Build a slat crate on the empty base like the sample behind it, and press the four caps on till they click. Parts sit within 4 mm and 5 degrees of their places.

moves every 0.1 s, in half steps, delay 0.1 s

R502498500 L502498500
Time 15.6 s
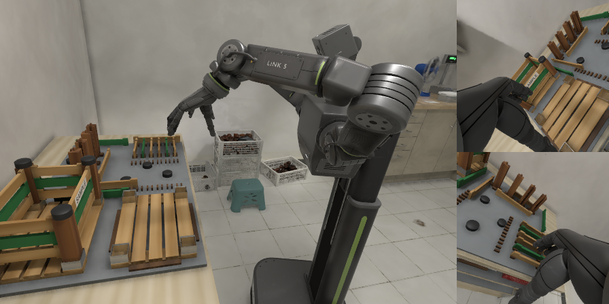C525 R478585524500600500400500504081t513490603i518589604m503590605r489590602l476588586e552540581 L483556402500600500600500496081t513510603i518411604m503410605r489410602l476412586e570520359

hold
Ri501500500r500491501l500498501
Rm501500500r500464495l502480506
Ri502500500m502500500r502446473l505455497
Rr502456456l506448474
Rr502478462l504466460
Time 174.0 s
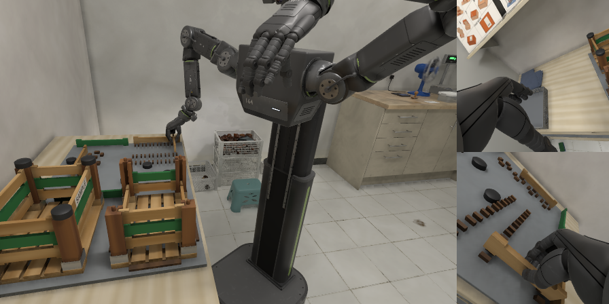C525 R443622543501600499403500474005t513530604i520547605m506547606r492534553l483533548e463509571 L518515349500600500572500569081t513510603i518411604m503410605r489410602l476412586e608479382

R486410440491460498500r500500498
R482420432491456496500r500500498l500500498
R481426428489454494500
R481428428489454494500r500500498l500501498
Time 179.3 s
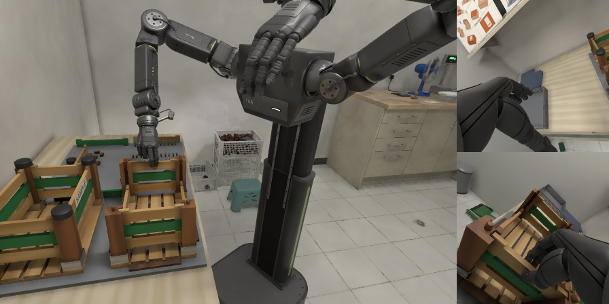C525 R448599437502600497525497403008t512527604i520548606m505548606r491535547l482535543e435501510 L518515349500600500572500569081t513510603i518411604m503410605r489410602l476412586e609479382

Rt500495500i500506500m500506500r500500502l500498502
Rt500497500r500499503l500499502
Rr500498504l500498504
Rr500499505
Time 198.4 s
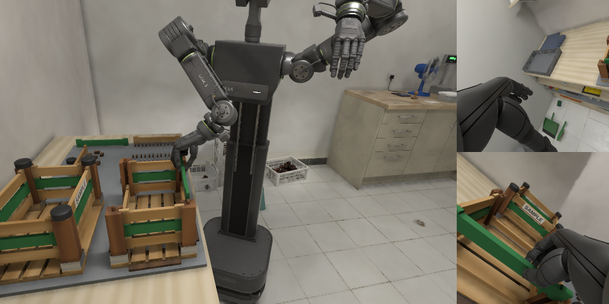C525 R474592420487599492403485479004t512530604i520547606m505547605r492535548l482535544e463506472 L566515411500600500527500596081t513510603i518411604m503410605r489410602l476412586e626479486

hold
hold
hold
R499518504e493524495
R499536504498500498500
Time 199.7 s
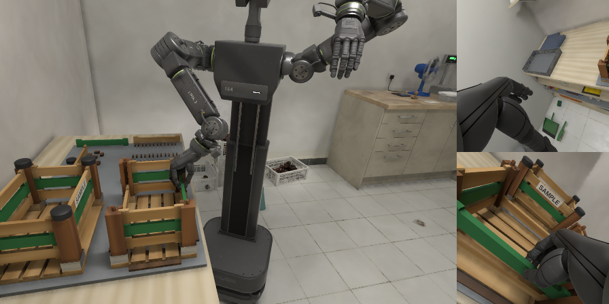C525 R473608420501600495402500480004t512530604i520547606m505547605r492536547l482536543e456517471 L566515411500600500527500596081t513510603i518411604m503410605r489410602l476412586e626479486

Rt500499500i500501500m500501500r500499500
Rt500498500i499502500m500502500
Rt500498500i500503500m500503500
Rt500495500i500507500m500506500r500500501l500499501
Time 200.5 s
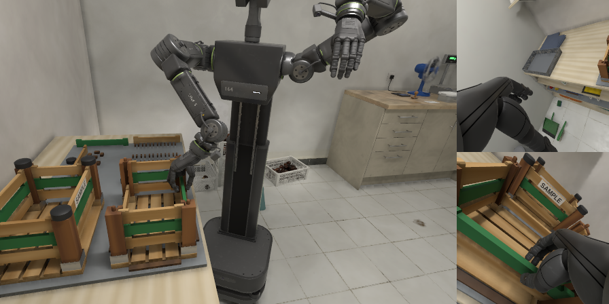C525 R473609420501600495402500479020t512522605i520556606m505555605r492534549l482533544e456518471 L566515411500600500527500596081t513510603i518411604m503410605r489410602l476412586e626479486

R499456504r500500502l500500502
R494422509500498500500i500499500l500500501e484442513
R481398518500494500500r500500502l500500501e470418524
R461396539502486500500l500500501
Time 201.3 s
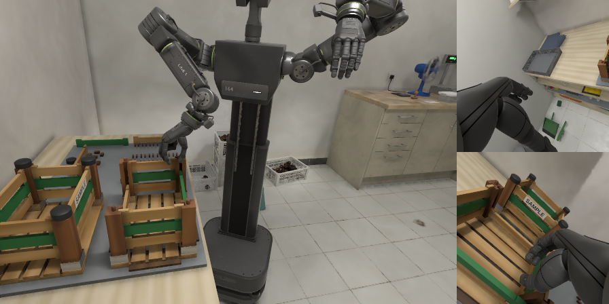C525 R464589428501600495405500468021t512522604i520556606m505556605r492534555l482533549e443499480 L566515411500600500527500596081t513510603i518411604m503410605r489410602l476412586e626479486

R398480602502462502500l500500501e383470607
R401486604502462502500e364508625
R401492604502462502500e351546649
R401502604502462500500e355576672
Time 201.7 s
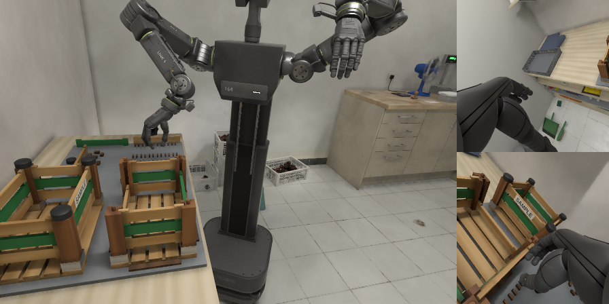C525 R448585445502600496414500448021t512522604i520556606m505556605r492534555l482533550e423493498 L566515411500600500527500596081t513510603i518411604m503410605r489410602l476412586e626479486

R400508602502464500500e372606695
R402518601502464500500e397632719
R404524601502464502500e433656734
R404532601500464502500e479664739
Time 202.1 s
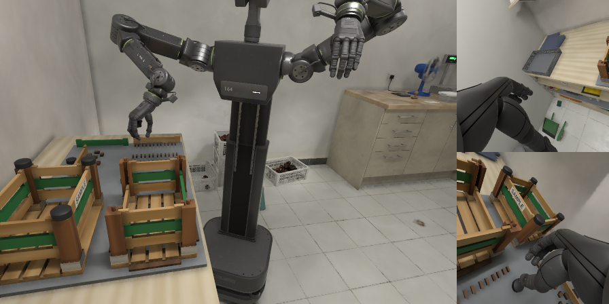C525 R431586462503600498428501431021t512522604i520556606m505556605r492534555l482533550e400508530 L565515411500600500527500596081t513510603i518411604m503410605r489410602l476412586e626479486

R404538601500464502500e521648724
R406540599500464502500e549608700
R404542599501464504500e560556667
R402540599501466504500e560512637
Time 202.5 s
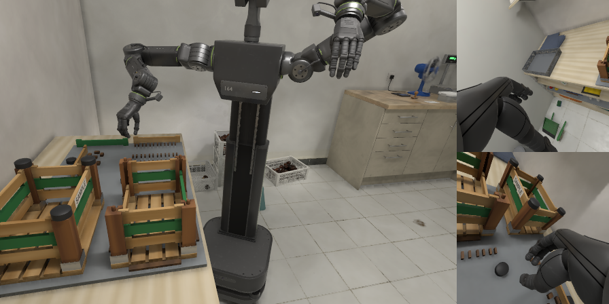C525 R415591478504600499445501417021t512522604i520556606m505556605r492534555l482533550e400533568 L565515411500600500527500596081t513510603i518411604m503410605r489410602l476412586e626479486

R402542599501464504500e556494607
R404540599500464502500
R403540597500464502500
R403540597498464502500e526476538
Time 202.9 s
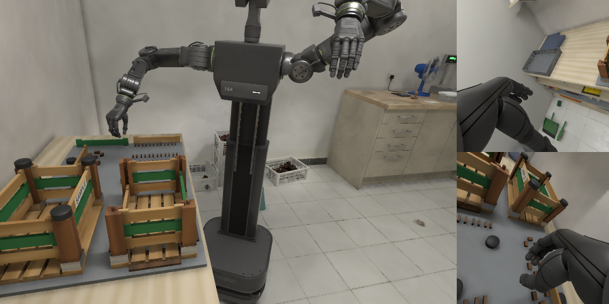C525 R399599494503600500463501407021t512522604i520556606m505556605r492534555l482533550e410535588 L565515411500600500527500596081t513510603i518411604m503410605r489410602l476412586e626479486

R403538595499464504500e520488527
R403540597499464504500e518514521
R405540597501464504500e517538515
R407540596500464502500
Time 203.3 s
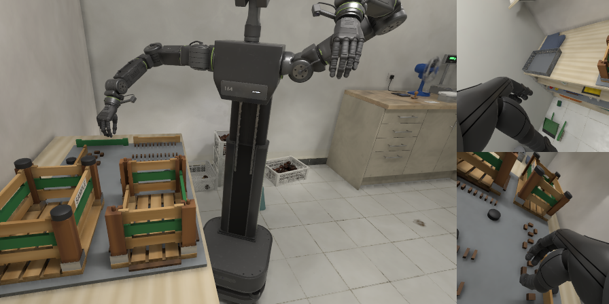C525 R382606510502600500483501402021t512522604i520556606m505556605r492534555l482533550e414532594 L565515411500600500527500596081t513510603i518411604m503410605r489410602l476412586e626479485

R407540594498462502500
R409540594498462502500
R407540594498462502500e479550455
R414538589500466502500e472546442
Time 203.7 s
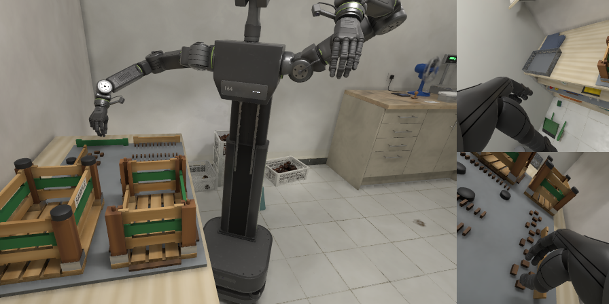C525 R366613527501600500504500400021t512522604i520556606m505556605r492534555l482533550e415541593 L565515411500600500527500596081t513510603i518411604m503410605r489410602l476412586e626479485

R426532578500470502500e466534433
R446522556503478504500
R470510533503486504500
hold
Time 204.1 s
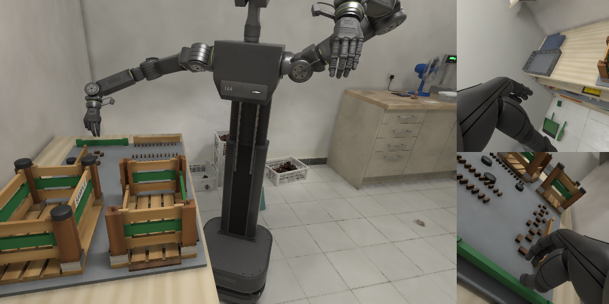C525 R353619540501600499521499402021t512522604i520556606m505556605r492534555l482533550e410548583 L565515411500600500527500596081t513510603i518411604m503410605r489410602l476412586e626479485

hold
hold
hold
R500498502
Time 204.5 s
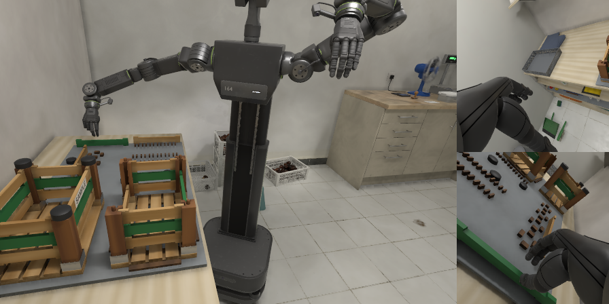C525 R351620541500600500524500403021t512522604i520556606m505556605r492534555l482533550e409548581 L565515411500600500527500596081t513510603i518411604m503410605r489410602l476412586e626479485

hold
R502504502
R504516501
R504528501498500500500e508538488
R502540502e512558479
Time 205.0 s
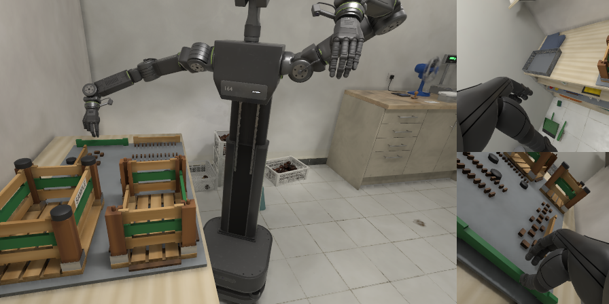C525 R351621542500600501524501403021t512522604i520556606m505556605r492534555l482533550e409549581 L565515411500600500527500596081t513510603i518411604m503410605r489410602l476412586e626479485

R502542500t500505500i500494500m500495500e513564473
R502538500e509550474
R504526499t500505500i500493499m500495500e506532480
Rt500505500i500493499m500495500e504516491
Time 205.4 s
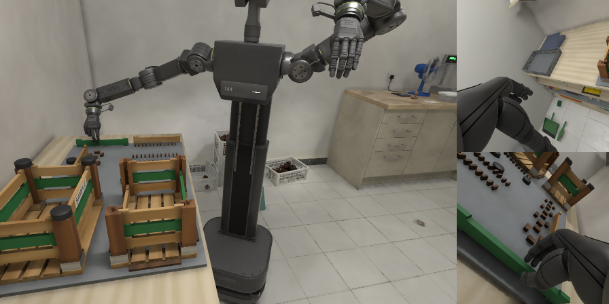C525 R351628541500600500524500403013t512526605i520551606m505552605r492534555l482533550e410558577 L565515411500600500527500596081t513510603i518411604m503410605r489410602l476412586e626479485

Rt500505500i500494500m500495500
Rt500505500i500495500m500495500
Rt500499500i500501500m500495500
Rt501505498i499496498m500499499
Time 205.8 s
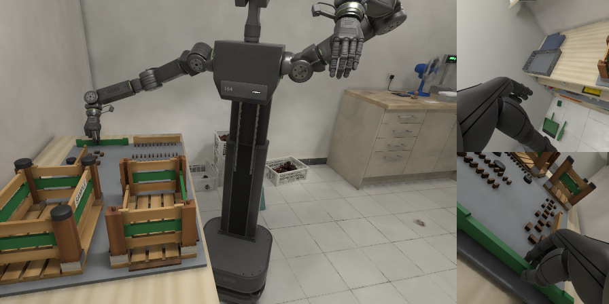C525 R352629541500600500524500403006t512528605i521547606m506547606r492534555l482533550e411560576 L565515411500600500527500596081t513510603i518411604m503410605r489410602l476412586e626479485

Rt501512496i498494498m499497498r500500499l500500499
Rt502518494i498492497m499495497r500500497l500500498
Rt502517494i498491497m499494497l501500498
R504498501m500493496l501500498
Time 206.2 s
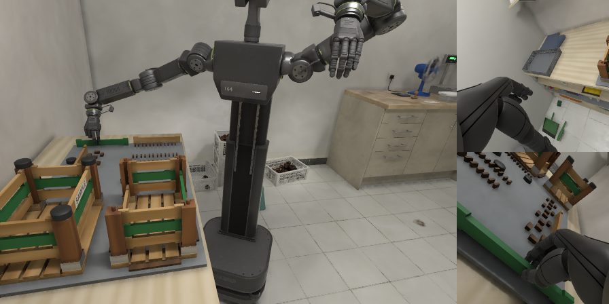C525 R352629541500600500524500403004t512530604i520546606m505547605r492534553l482533549e411560576 L565515411500600500527500596081t513510603i518411604m503410605r489410602l476412586e626479485

Rr500500498l501500498
Rr500500498
Rr500500498l500500498
hold
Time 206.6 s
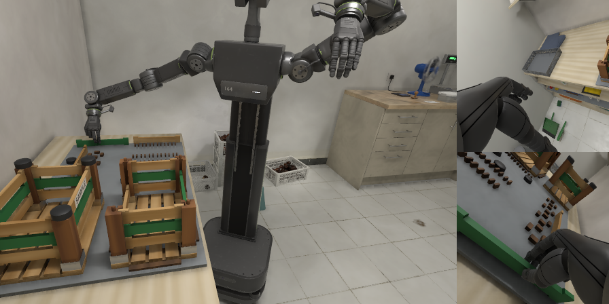C525 R352629541500600500524500403004t512530604i520546606m506547605r492533551l483533547e411560576 L565515411500600500527500596081t513510603i518411604m503410605r489410602l476412586e626479485

Rr499500498l500500498
R502494500
R504470499500502500500
R507442493500504500500m499493497r500501499l500501499
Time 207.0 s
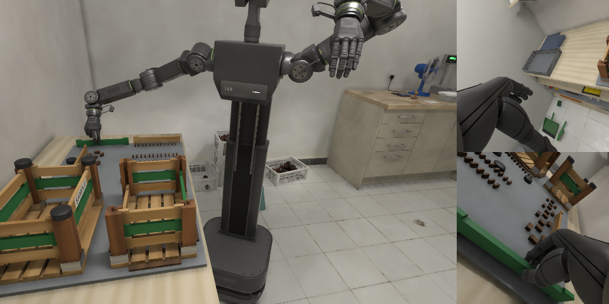C525 R352629541500600500524500403004t512530604i520546606m506547605r492533549l482533545e411560576 L565515411500600500527500596081t513510603i518411604m503410605r489410602l476412586e626479485

R521418471500510500500
R538410443500520500500
R555416417500528500500
R566426401498534500500r500501499l500501499
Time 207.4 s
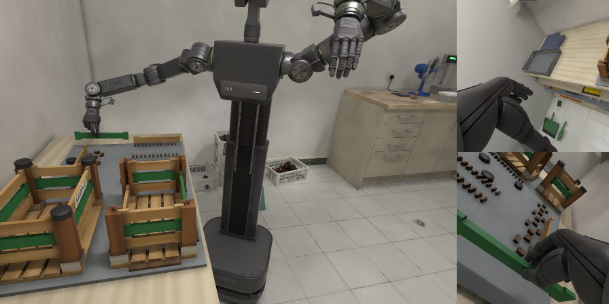C525 R355616535500600501517501401004t512530604i520546606m506547605r492534548l482534544e414555584 L565515411500600500527500596081t513510603i518411604m503410605r489410602l476412586e626479486

R570434392498536500500
R570440390498538498500e509478523
R570440390498538498500e495476507
R570442390498540498500e487474497
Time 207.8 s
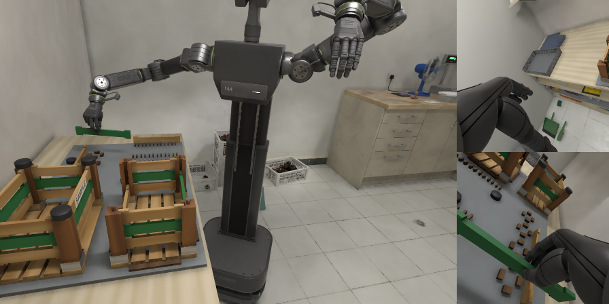C525 R366606518499600501496501400004t512530604i520546606m506547605r492535547l482535543e417551592 L565515411500600500527500596081t513510603i518411604m503410605r489410602l476412586e626479485

R571440390498540500500t502515495r499501499e476472482
R571442390496540501500e469474469
R571440390496538499500e461470457
R570440390496538499500e453466440
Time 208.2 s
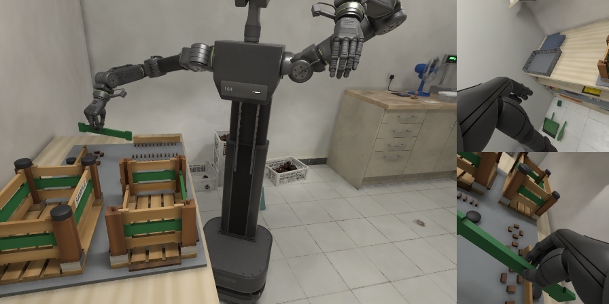C525 R378596499499600501473501404004t512530605i520546606m506547605r491536547l482535543e413546590 L565515411500600500527500596081t513510603i518411604m503410605r489410602l476412586e626479485

R568440390498538498500e444448424
R568440390498540500500e440430406
R570442390498540500500
R571442390498540498500
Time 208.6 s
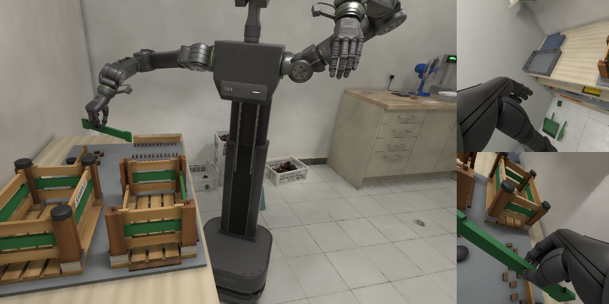C525 R388586480499600501453500412004t512530605i520546606m506547605r491536547l482535543e404538578 L565515411500600500527500596081t513510603i518411604m503410605r489410602l476412586e626479485

R571444390498538498500
R570444390498538500500
R571452388498540500500
R573460387498540500500e508422329
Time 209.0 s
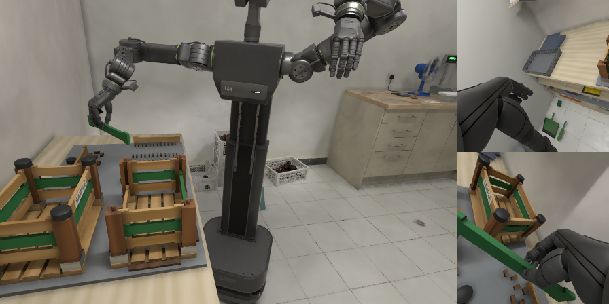C525 R400577461499600501434500424004t512530605i520546606m506547605r491536547l482535543e397526556 L565515411500600500527500596081t513510603i518411604m503410605r489410602l476412586e626479486

R575472385498542500500e527426323
R574480383498542500500e548432323
R576494383500542500500e568438323
R576502383500542500500e589446327
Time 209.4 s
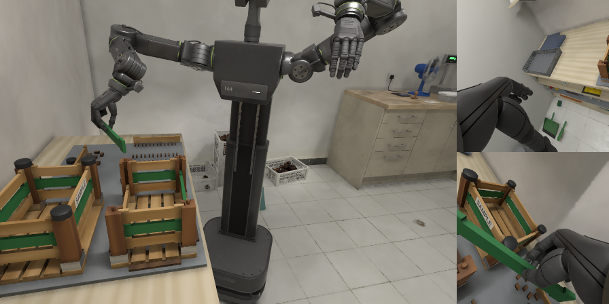C525 R412573441500600501418500443004t512530605i520546606m506547605r491536547l482535543e400513527 L565515411500600500527500596081t513510603i518411604m503410605r489410602l476412586e626479486

R576510383498540500500e607456335
R574518383498540500500e624472344
R574522383498540500500e634498355
R571528388498538500500e633528371
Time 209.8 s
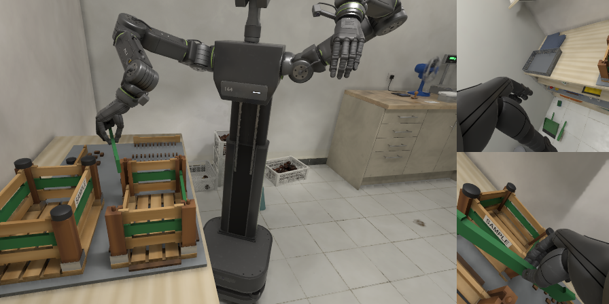C525 R424575421500600501407500464004t512530605i520546606m506547605r491536547l482535543e416505499 L565515411500600500527500596081t513510603i518411604m503410605r489410602l476412586e626479486

R557542417498530500500
R537554450498518500500
R514546481
hold
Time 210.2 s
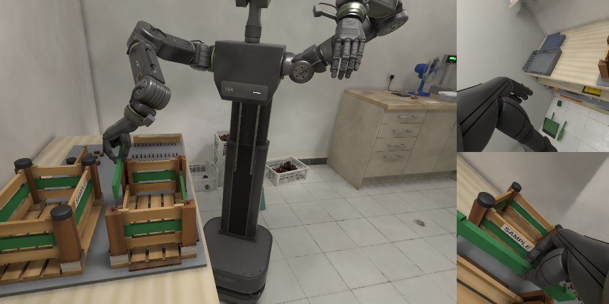C525 R433583407500600501402500480004t512530605i520546606m506547605r491536547l482535543e434510481 L566516410500600500527500596081t513510603i518411604m503410605r489410602l476412586e626479486

R496508503
R498500502498500500500
hold
hold
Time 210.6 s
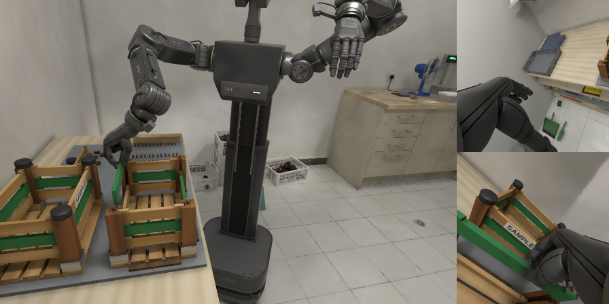C525 R433585407500600501402500481004t512530605i520546606m506547605r491536547l482535543e436513480 L565515411500600500527500596081t513510603i518411604m503410605r489410602l476412586e626479486

hold
hold
R497498505
R495498505
R495498505
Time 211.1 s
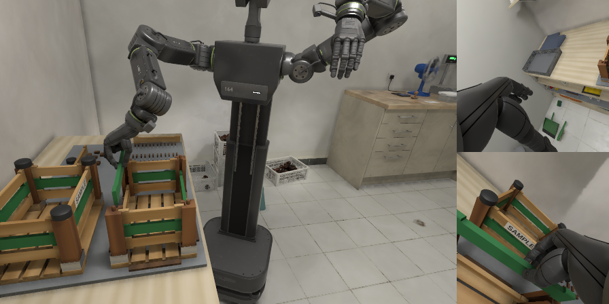C525 R433585406499600500402500481004t512530605i520546606m506547605r491536547l482535543e436513480 L566515411500600500527500596081t513510603i518411604m503410605r489410602l476412586e626479486

hold
hold
Rt503515495i497491496
hold
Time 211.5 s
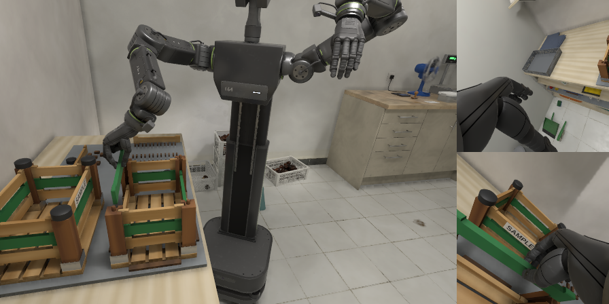C525 R433585407499600500402500481004t512530605i520546606m506547605r491536547l482535543e435513480 L566515411500600500527500596081t513510603i518411604m503410605r489410602l476412586e626479486

hold
R499504506494502501500
R500510508490502502500
R499516506
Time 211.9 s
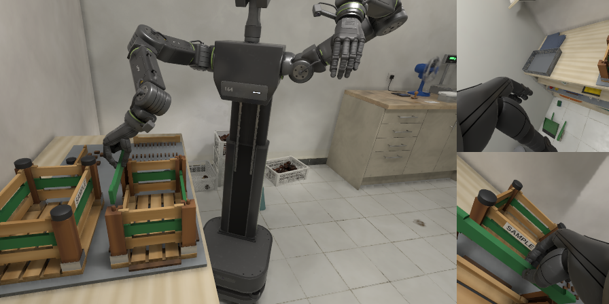C525 R433585407499600499402499481004t512529605i519546606m506546605r491536547l482535543e435513480 L566515411500600500527500596081t513510603i518411604m503410605r489410602l476412586e626479486

R497516505
R499518504498502500500
R499518504
R501520504
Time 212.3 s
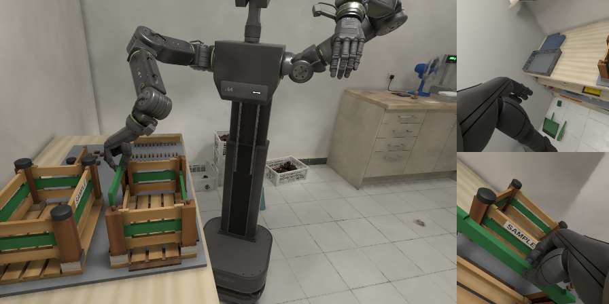C525 R433588407498600496402498482004t512529605i519546606m506546605r491536547l482535543e434514480 L566515411500600500527500596081t513510603i518411604m503410605r489410602l476412586e626479486

R500522502
R500518502
hold
hold
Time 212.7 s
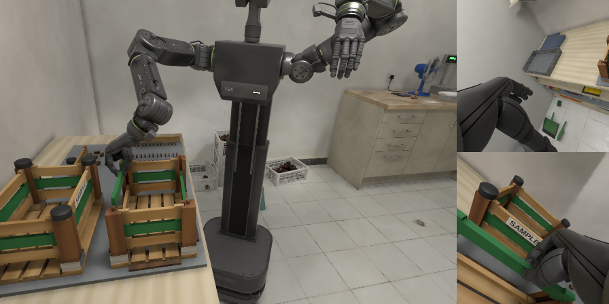C525 R433592407498600496402498482004t512529605i519546605m506547605r491536547l482535543e435516480 L566515411500600500527500596081t513510603i518411604m503410605r489410602l476412586e626479486

hold
R499498504
hold
R498514502
R498540502502500502500
R498568502e521544483
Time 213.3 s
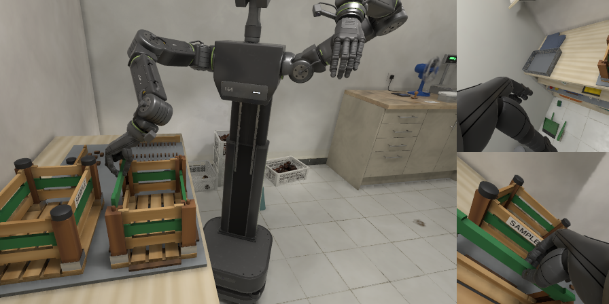C525 R433592407498600496402498482004t512529605i519546605m506547605r491536547l482535543e435517479 L566515411500600500527500596081t513510603i518411604m503410605r489410602l476412586e626479486

R499582504
R501576504
R499554504
R501532504t501508498i500496499m499496499
